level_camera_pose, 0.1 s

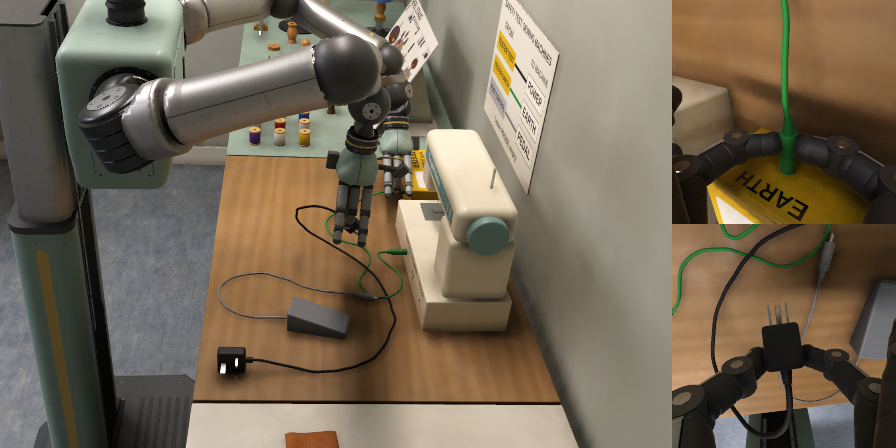R 70 808 1276, -10 99 -7, 4 -7 -100, 18, tips 0 -19 143, 23 84 143, 0 17 146, -23 86 142. L 195 920 1568, 5 84 -55, 5 55 84, 6, tips 0 16 129, 23 -78 145, 0 -8 132, -23 -85 142. Base. Camera 953, 3 54 84, 100 -6 0
R517702569490599493504493400018t500500500i500500500m500500500r500500500 L549730642505584445505555584006t500500500i500500500m500500500r500500500 B500500500

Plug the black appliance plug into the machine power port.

R517702569490599493504493400003t500539475i500504497m500446453 L549730642505584445505555584005t500500499m500500499r500496497
